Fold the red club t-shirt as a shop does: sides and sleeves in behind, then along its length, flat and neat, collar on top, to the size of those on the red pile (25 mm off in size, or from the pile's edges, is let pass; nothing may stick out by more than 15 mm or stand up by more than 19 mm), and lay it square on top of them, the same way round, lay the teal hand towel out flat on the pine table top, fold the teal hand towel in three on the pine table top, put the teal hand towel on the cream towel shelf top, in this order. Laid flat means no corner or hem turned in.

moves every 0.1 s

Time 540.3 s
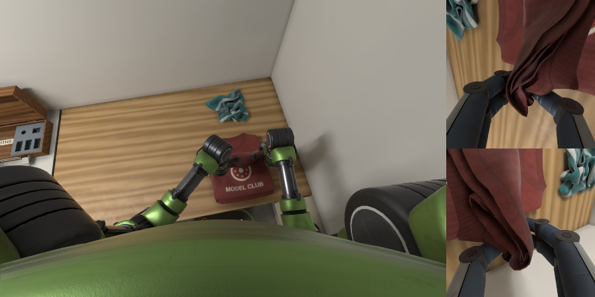C568 R544712334492588546484453587002t500490647i512509648m488509647e556655237 L493712324491588546517547413000t500510646i512494646m488495647e441656246 E500568

R487499511 L487499511 B490489500
R486499512 L486499511 B489488500
R486499511 L486499511 B489488500
R485499513 L485499512 B488488500
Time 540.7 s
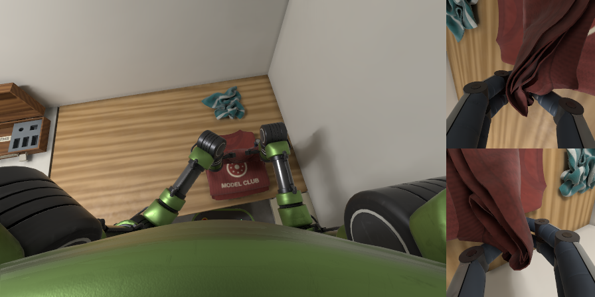C568 R539712338492588546484453587002t500490647i512509648m488509647e556656243 L488712328491589546517546413000t500510646i512494646m488495647e441656246 E500568

R486499513 L486499513 B488488500
R485500513 L485500513 B488488500
R485499512 L486500512 B489488500
R486499512 L486499512 B489489500
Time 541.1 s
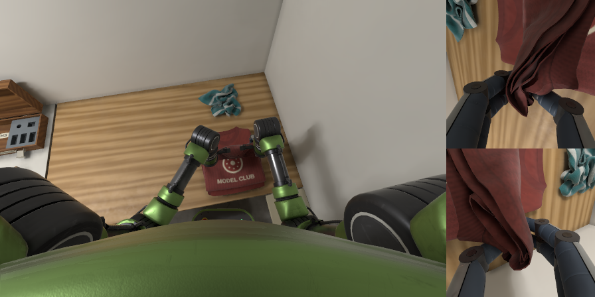C568 R534712343492588546484453587002t500490647i512509648m488509647e555656249 L483712333491589546517546413000t500510646i512494646m488495647e442656248 E500568

R487499511 L487499512 B490489500
R488499510 L487499511 B490490500
R488499509 L488500509 B491491499
R489499509 L490499508 B492492499
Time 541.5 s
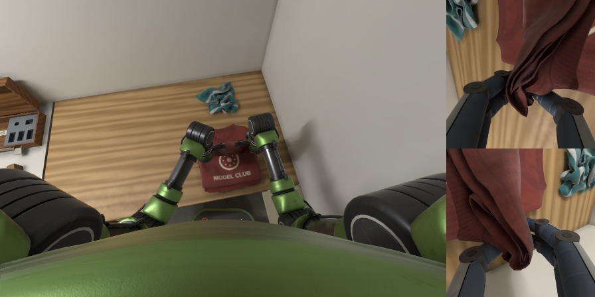C568 R529712347492588546484453587002t500490647i512509648m488509647e554656253 L478712337491589546517547413000t500510646i512494646m488495647e443656249 E500568

R491499508 L491499507 B494493500
R493500506 L492499506 B494494501
R494500505 L494500505 B495495500
R495499503 L495500503 B497496500
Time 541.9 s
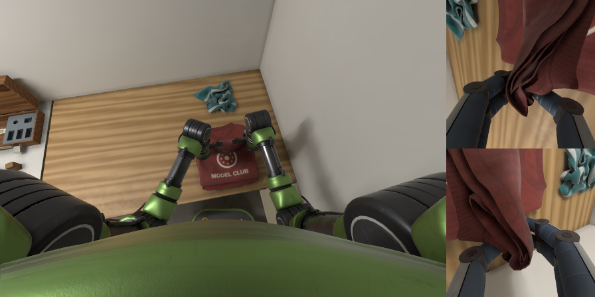C568 R527712349492588546484453587002t500490647i512509648m488509647e553656256 L476712339491589546517546413000t500510646i512494646m488495647e444656249 E500568

R496499501 L497499501 B498498500
hold
L499499500
hold
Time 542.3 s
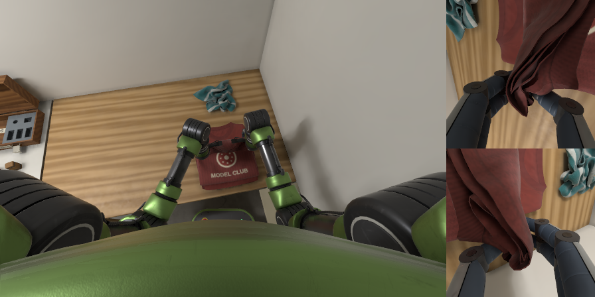C568 R526712350492588546484453587002t500490647i512509648m488509647e553656257 L475712340491588546517547413000t500510646i512494646m488495647e445656250 E500568

R500499499
hold
hold
hold
hold
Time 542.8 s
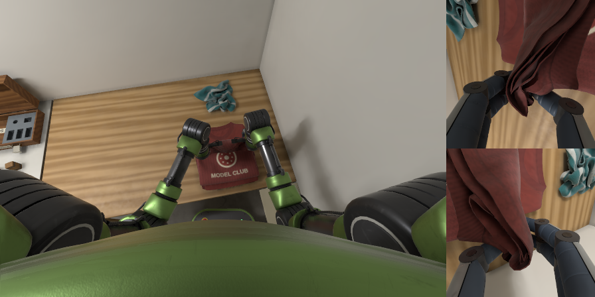C568 R526712350492588546484453587002t500490647i512509648m488509647e553656256 L475712340491588546517547413000t500510646i512494646m488495647e445656249 E500568

hold
R500494495502500501500 L500494495502500500500
R501488491504500501500 L501488491505500501500
R503480485508500502500 L503480485508501502500
R504474480510500502500 L504475479510501502500
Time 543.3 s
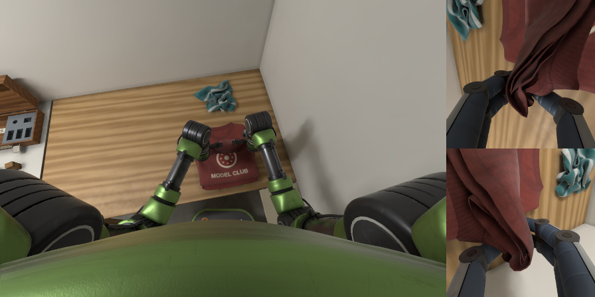C568 R527709347491586550484450585002t500490647i512509648m488509647e555656251 L476709337490586550516551415000t500510646i512494646m488495647e443656245 E500568

R506470474512500502500 L505470474511500502500
R506467470512500502500 L505468470512500502500
R506468468512500502500 L506467468512500502500
R506469467512500502500 L506469467512500502500
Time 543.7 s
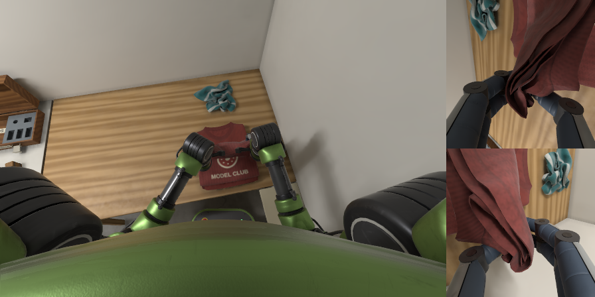C568 R529698338489578561486438577002t500490646i512509648m488510647e560655237 L478698329488578561514562423000t500510645i512494647m488495647e436655236 E500568

R506471466512500502500 L506470466512500502500
R507471465511500502500 L506472465511500502500
R507472463511500502500 L507472463511500502500
R507472462511500502500 L507473462510500502500
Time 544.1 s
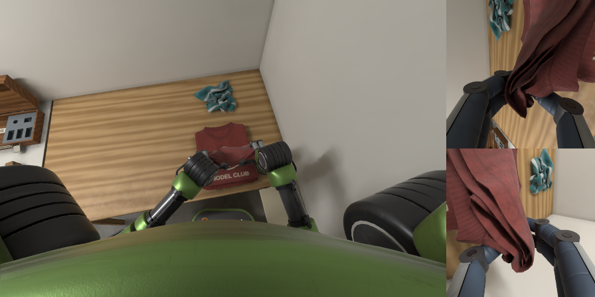C568 R531688327487569571487427568002t500490646i512509648m488510647e567650220 L480688317486569572513573433000t500510645i512494647m488495647e424652230 E500568

R507473459510500502500 L507474459510500501500
R507475458509500502500 L507475458509500501500
R508480458508499502500 L507480458508500501500
R508487458506500501500 L508486459506500501500
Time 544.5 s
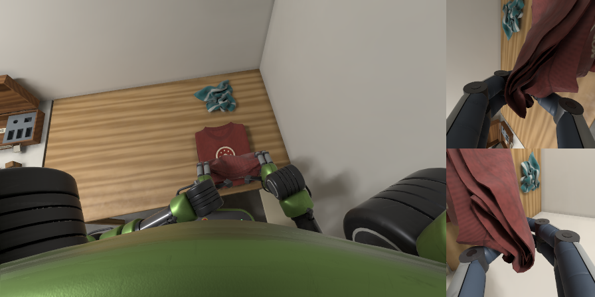C568 R534679313485560579489420559002t500490646i512509648m488510647e580640204 L483679303485560579511580442000t500510645i512494647m488495648e412649236 E500568

R508494458504500501500 L508494459504500501500
R508499458503500500500 L508499459
R507502462 L507502462
R506503467 L506503468
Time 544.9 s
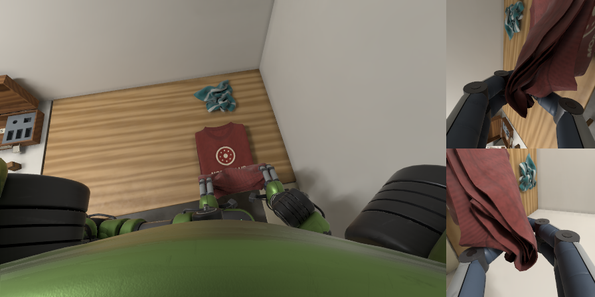C568 R537677301485557581489418556002t500490646i512509648m488510648e602628201 L486677289485556581511583445000t500510645i512494647m488495648e410649249 E500568

R506500504500501501500 L505499510 B500500500
hold
hold
hold
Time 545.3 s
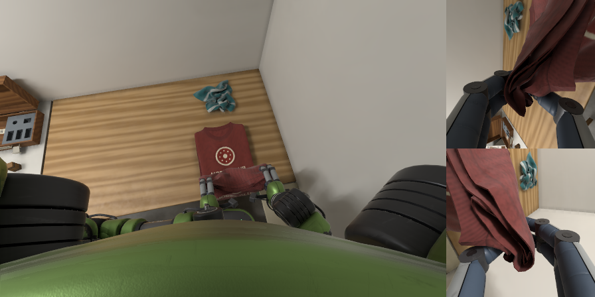C568 R537677301486557581490418556002t500490646i512509648m488510648e599628200 L485677290484557581511582444000t500510645i512494647m488495648e408649246 E500568

R499499500
hold
L500500501
hold
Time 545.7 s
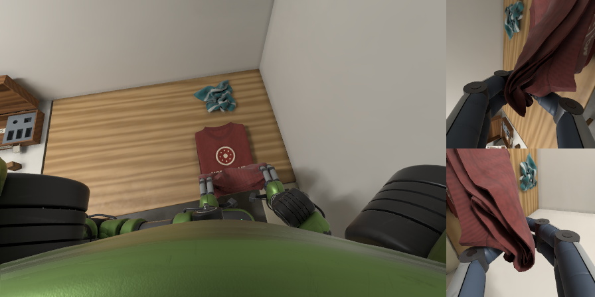C568 R536677301486557581490418556002t500490646i512509648m488510648e599629200 L485677290485557581511582444000t500510645i512494647m488495648e409649247 E500568

hold
hold
hold
hold
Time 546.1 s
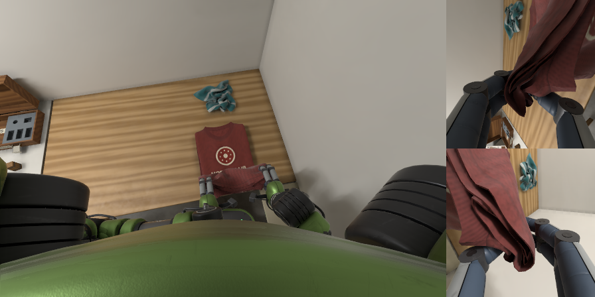C568 R536677301486557581490418556002t500490646i512509648m488510648e599629200 L485677290485557581511582444000t500510645i512494647m488495648e408649247 E500568

hold
hold
hold
hold
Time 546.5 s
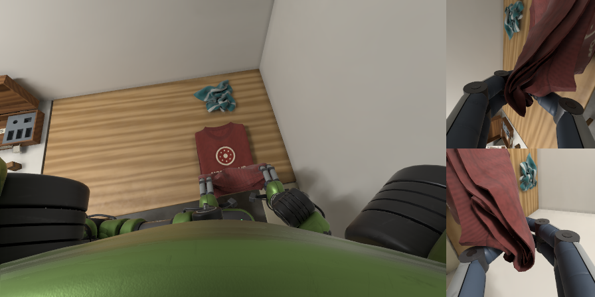C568 R536677301486557581490418556002t500490646i512509648m488510648e599629200 L485677290485557581511582444000t500510645i512494647m488495648e408649247 E500568

hold
hold
hold
hold
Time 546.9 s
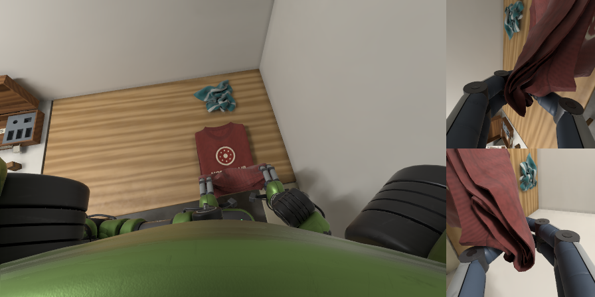C568 R536677301486557581490418556002t500490646i512509648m488510648e599629200 L485677290485557581511582444000t500510645i512494647m488495648e408649247 E500568

hold
hold
hold
B495504500
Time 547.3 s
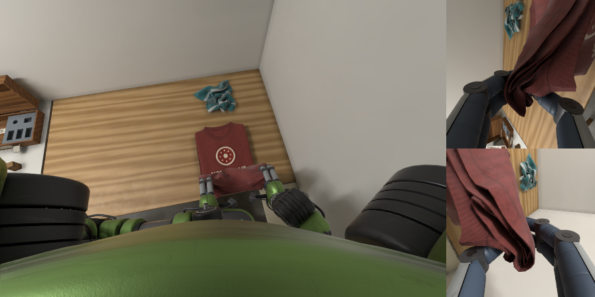C568 R536677301486557581490418556002t500490646i512509648m488510648e599629200 L485677290485557581511582444000t500510645i512494647m488495648e408649247 E500568

B488509500
B484512500
R497498496 B488509500
hold
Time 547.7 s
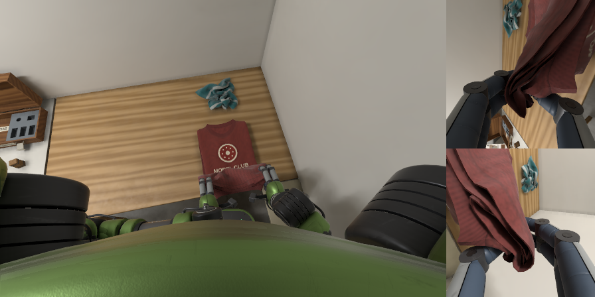C568 R536677301485557581490418556002t500490646i512509648m488510648e599628200 L485677290485557581511582444000t500510645i512494647m488495648e408649247 E500568

hold
L504501505500500500500
hold
L502500502
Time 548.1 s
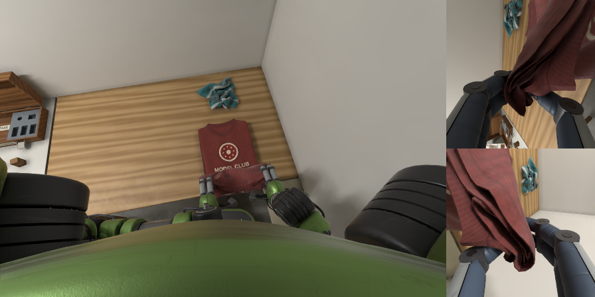C568 R536677301486557581491418556002t500490646i512509648m488510648e598629199 L485677290485557581511583445000t500510645i512494647m488495648e408649246 E500568

hold
hold
hold
hold
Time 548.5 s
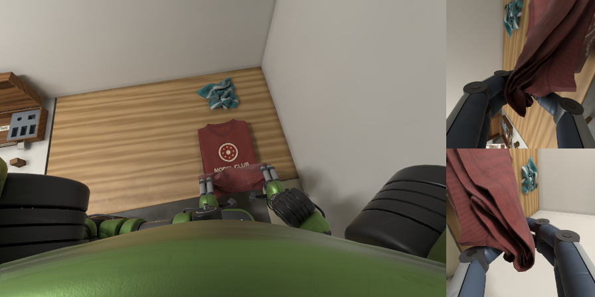C568 R536677301486557581490418556002t500490646i512509648m488510648e599629200 L485677290485556581511583445000t500510645i512494647m488495648e408649247 E500568

hold
hold
hold
hold
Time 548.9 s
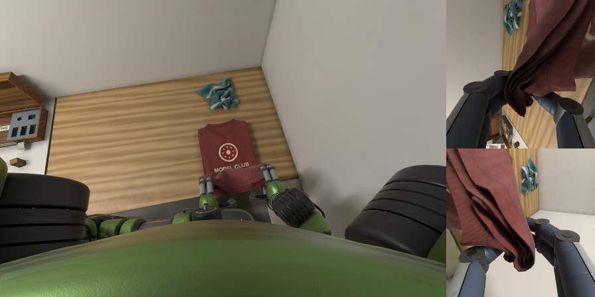C568 R536677301485557581490418556002t500490646i512509648m488510648e598629200 L485677290485556581511583445000t500510645i512494647m488495648e408649246 E500568

hold
hold
hold
hold
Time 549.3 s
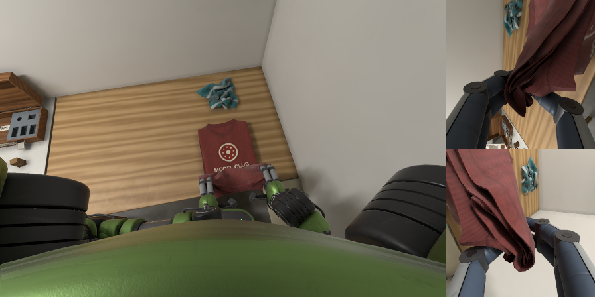C568 R536677301486557581490418556002t500490646i512509648m488510648e598629200 L485677290485556581511583445000t500510645i512494647m488495648e408649247 E500568

hold
R502500500500499500500 L502500501
R505500500500497500500 L505500501499499501500
R508501500 L508501502
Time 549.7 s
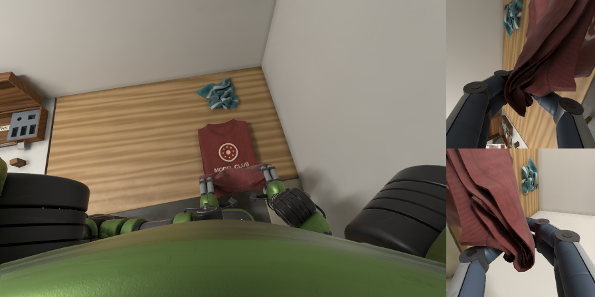C568 R537677301484557581490418556002t500490646i512509648m488510648e596628197 L486677290484557581511582445000t500510645i512494647m488495648e409649246 E500568

R510503500500499500500 L510502502
R509505500 L510504502
R508507501499501500500 L508507502499501499500
R505510501 L505510502
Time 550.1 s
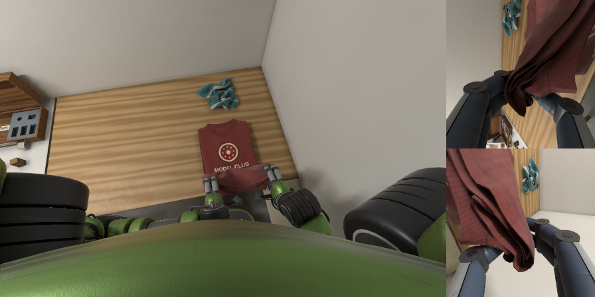C568 R540678301484557581489418556002t500490646i512509648m488510648e586627190 L489678291484557580511582444000t500510645i512494647m488495648e413651246 E500568

R502512501498501499500 L502513501498501499500
R500515501498500499500 L499515500
R500516501 L499516500498500500500
R500515500498500500500 L499515500498500500500
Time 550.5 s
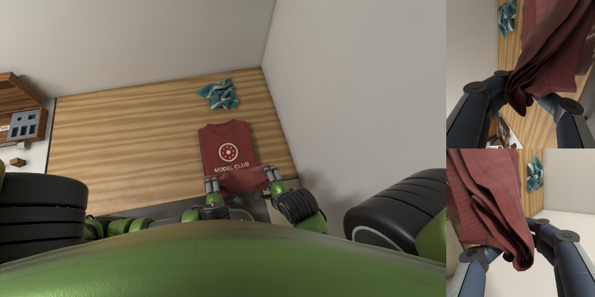C568 R541684301485559579489419558002t500490646i512509648m488510648e584628190 L490684291485559579511581442000t500510645i512494647m488495648e412650245 E500568

R499512500 L500512500
hold
R500503500 L500503500
hold
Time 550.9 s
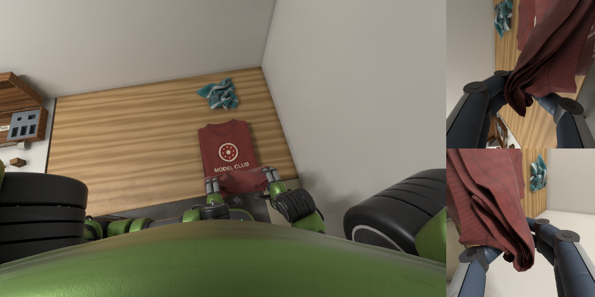C568 R541687301485560579489420559002t500490646i512509648m488510648e583629190 L490687292485560579511580441000t500510645i512494647m488495648e412650245 E500568

hold
hold
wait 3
R499501503499500500500 L499501503499500500500
R499503506498500500500 L499503506498500500500
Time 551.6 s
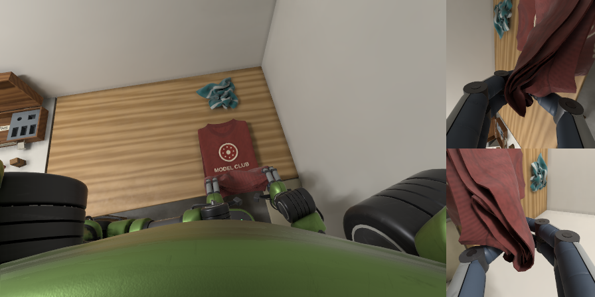C568 R541687302485560578489420559002t500490646i512509648m488510648e582629190 L490687292485560578511580441000t500510645i512494647m488495648e412650245 E500568

R498506511497500499500 L498506511497500499500
R497509515496500499500 L497509515496500499500
R496514520495500499500 L495514519495500499500
R495517523494500499500 L495517522494500499500
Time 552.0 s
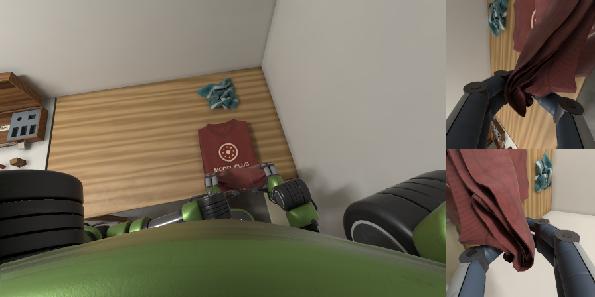C568 R540691307486564575488424563002t500490646i512509648m488510648e576635195 L489691297485565575512576436000t500510645i512494647m488495648e413650241 E500568

R495521525493500499500 L495521524493500499500
R495524525492500498500 L496524526492500498500
R496526525492500498500 L496526525492500498500
R496526523492500498500 L496526523493500498500
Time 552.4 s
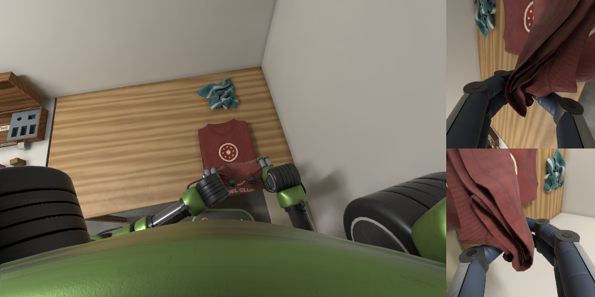C568 R538700316487571569486430570002t500490646i512509648m488510647e569644206 L487700306487572568514569429000t500510645i512494647m488495647e419651234 E500568

R496523519493500499500 L496522519494500499500
R497518514495500499500 L497518514495501499500
R498510508497500500500 L498511508
R499504503
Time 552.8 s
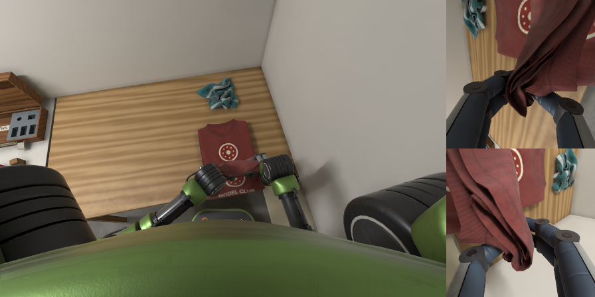C568 R537706320488575565486434574002t500490646i512509648m488510647e566649214 L486706311488576564514565426000t500510645i512494647m488495647e424652232 E500568

hold
hold
hold
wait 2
R500499499
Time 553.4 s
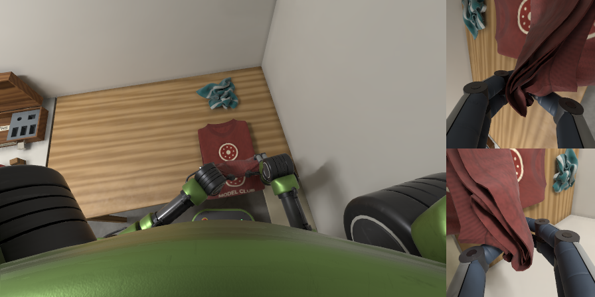C568 R537706321487575565486434574002t500490646i512509648m488510647e565649215 L486706311488576564514565426000t500510645i512494647m488495647e424653233 E500568

hold
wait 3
B501500500
B508502500
B522504500
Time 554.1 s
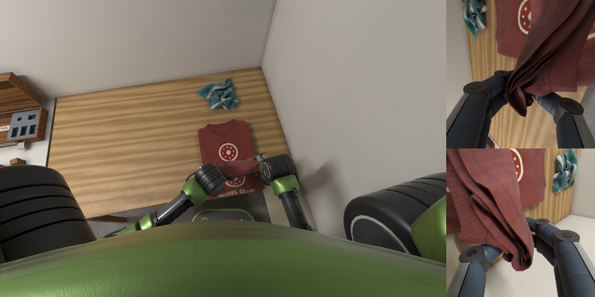C568 R537705321487575565486434574002t500490646i512509648m488510647e565649216 L486706311488575564514566426000t500510645i512494647m488495647e424653234 E500568

L499500502 B537507500
B547509500
B550510500
B547509499
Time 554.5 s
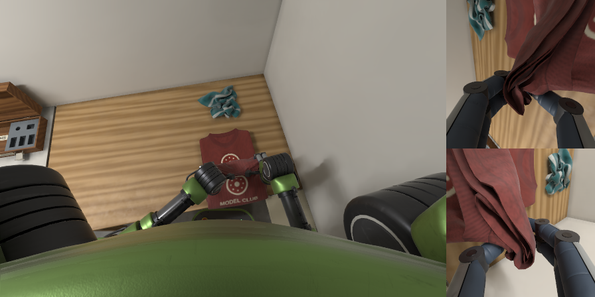C568 R537706321487575564486434574002t500490646i512509648m488510647e565649216 L486706312488576564514565426000t500510645i512494647m488495647e424653233 E500568

B538507499
B524505500
hold
hold
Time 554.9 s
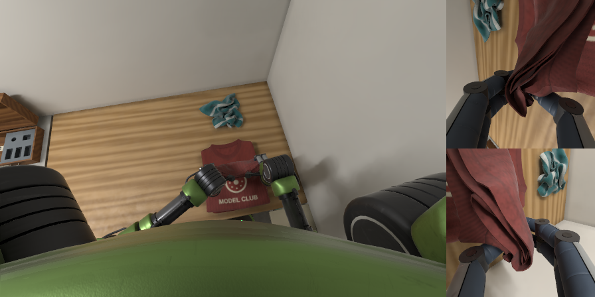C568 R537706318488576564486435575002t500490646i512509648m488510647e566648210 L486706308488576564514565425000t500510645i512494647m488495647e424652229 E500568

hold
hold
hold
hold
